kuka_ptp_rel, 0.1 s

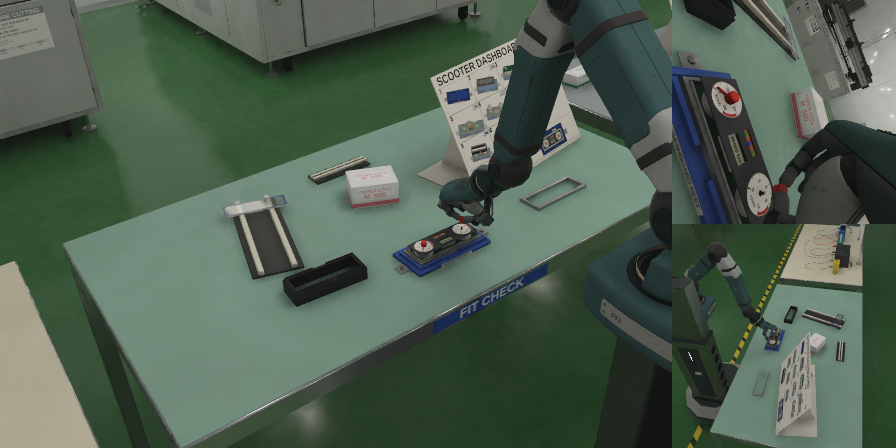R joints 98 40 127 -31 -31, -11 -497 52, -33 -15 -93, 28 -96 5, 1, tips 17 34 106, 18 57 108, 6 43 69. Torso joints 662. Base. Camera 858 376 871, -45 -70 -56, -82 57 -7

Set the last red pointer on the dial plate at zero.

PTP_REL {A1 0.03, A2 0.09, A3 0.00, A4 -0.08, A5 -0.02}
GRIP(0.0)
